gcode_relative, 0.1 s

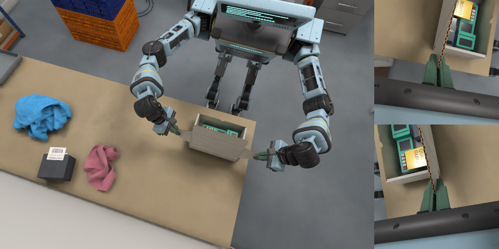R 673 -175 936, -2 56 -83, 100 0 -2, 3. L 672 178 939, -2 -57 -82, -100 -2 3, 3. Base. Camera 1007 -27 1848, -38 -12 -92, -32 95 1

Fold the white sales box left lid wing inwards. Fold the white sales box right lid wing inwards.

T1 G91 G1 X-2.2 Y-0.1 Z0.2 A-0.2 B-0.1 C-1.8 S0.3
T2 G91 G1 X-2.2 Y-0.2 Z0.0 A0.0 B0.0 C1.9 S0.0
